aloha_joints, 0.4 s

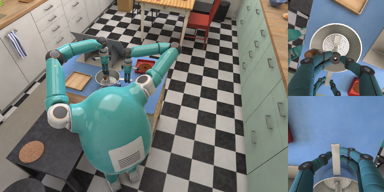R joints 93 91 -69 138 100 -82 -75, 330 -251 87, 1 1 -100, -81 58 -1, 17, tips 0 -18 145, 12 17 145, -12 17 146. L joints 127 20 -87 77 -66 83 56, 423 -125 144, -1 0 -100, 91 -42 -1, 19, tips 0 19 145, 12 -16 146, -12 -18 146. Torso joints 453. Base. Camera -565 132 1031, 56 -33 -76, -47 -88 3
[2.222, 0.355, -1.512, 1.338, -1.147, 1.447, 0.971, 0.15, 0.000, 0.019, 0.145, 0.012, -0.016, 0.146, -0.012, -0.018, 0.146, 1.620, 1.582, -1.209, 2.415, 1.746, -1.440, -1.312, 0.14, 0.000, -0.018, 0.145, 0.012, 0.017, 0.145, -0.012, 0.017, 0.146, 0.453, 0.000, 0.000, 0.000]

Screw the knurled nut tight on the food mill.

[2.168, 0.344, -1.432, 1.337, -1.227, 1.497, 0.088, 0.03, 0.000, -0.012, 0.128, 0.012, 0.009, 0.135, -0.012, 0.007, 0.135, 1.619, 1.580, -1.211, 2.414, 1.745, -1.439, -1.313, 0.02, 0.000, -0.006, 0.140, 0.012, 0.007, 0.141, -0.012, 0.009, 0.144, 0.453, 0.000, 0.000, 0.000]
